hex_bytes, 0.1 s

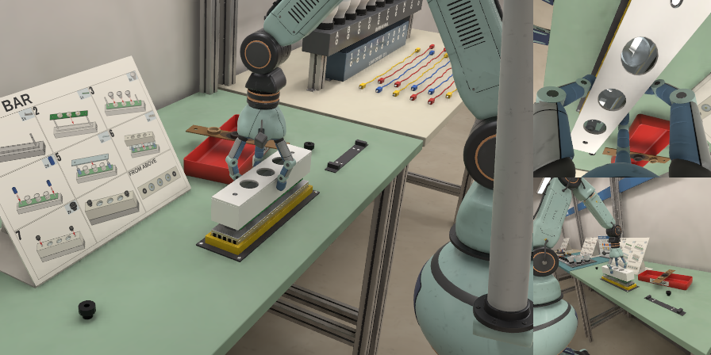R 14 560 1120, 0 100 0, -86 0 51, 63, tips 0 -48 147, 29 20 145, -29 20 145. Base. Camera 647, 2 45 89, 100 -5 0

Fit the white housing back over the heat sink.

80080180A800800800A9A800800800800800800800800800800800800
